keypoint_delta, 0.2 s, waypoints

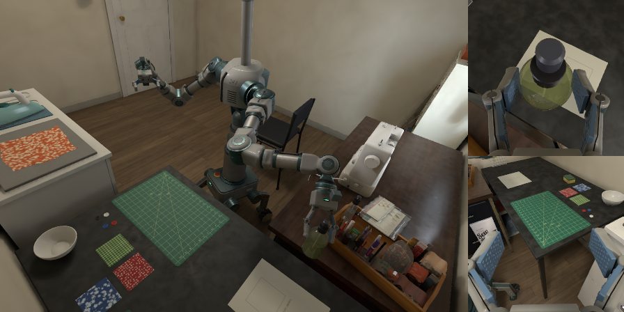R -381 545 1185, 34 21 -91, -94 0 -35, 96. L 320 624 437, -15 64 -75, -98 0 19, 61. Base. Camera 864, 6 62 79, 99 -10 0

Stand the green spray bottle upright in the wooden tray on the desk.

R500500500 L555486518500499502487498499 B500500500
